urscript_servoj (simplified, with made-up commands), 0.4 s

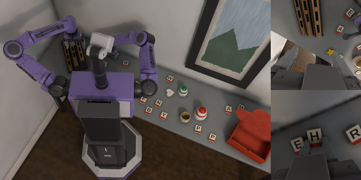R joints 109 0 48 85 84 66 -86, 522 -11 24, 20 -14 -97, -57 -82 -1, 35. L joints 152 51 46 120 -25 -99 83, 405 207 272, 0 0 -100, 0 -100 0, 94. Torso joints 676. Base. Camera -619 -165 1595, 48 -1 -88, 2 -100 2
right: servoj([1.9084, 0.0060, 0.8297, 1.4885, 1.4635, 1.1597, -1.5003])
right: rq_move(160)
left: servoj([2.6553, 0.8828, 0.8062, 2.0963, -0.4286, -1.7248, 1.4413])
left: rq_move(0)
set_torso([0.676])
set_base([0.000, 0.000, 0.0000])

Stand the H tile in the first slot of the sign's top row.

right: servoj([2.0764, -0.0087, 0.8736, 1.7155, 1.3485, 1.1159, -1.4511])
right: rq_move(254)
left: servoj([2.6367, 0.8653, 0.8052, 2.0719, -0.4043, -1.7270, 1.4356])
left: rq_move(109)
set_base([0.000, 0.000, -0.0002])
